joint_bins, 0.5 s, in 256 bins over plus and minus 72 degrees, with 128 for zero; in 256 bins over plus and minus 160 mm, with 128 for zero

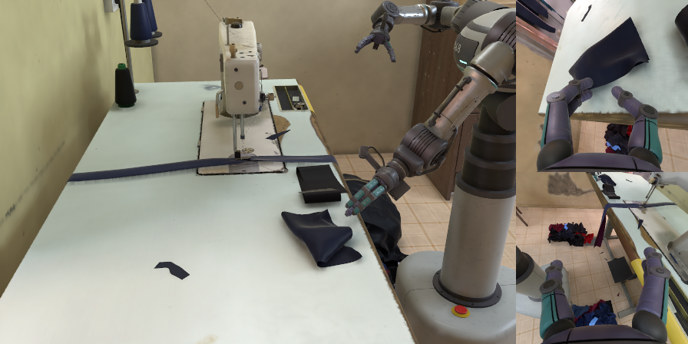R joints 123 101 59 129 -46 -48 17, 269 -194 896, 34 83 -44, 93 -24 26, 83, tips 0 -50 96, 8 49 97, -8 49 97. L joints 117 44 4 80 1 31 14, 469 451 792, 79 41 -46, -1 -73 -68, 20, tips 0 16 95, 8 -15 96, -8 -15 96. Torso joints 198. Camera 668 1215 1232, -5 -90 -43, -100 6 -1

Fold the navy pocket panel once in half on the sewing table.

128 128 128 128 128 128 128 255 128 128 128 128 128 128 128 128 128 119 145 147 125 116 133 149 53 128 126 128 128 129 128 128 129 128 128
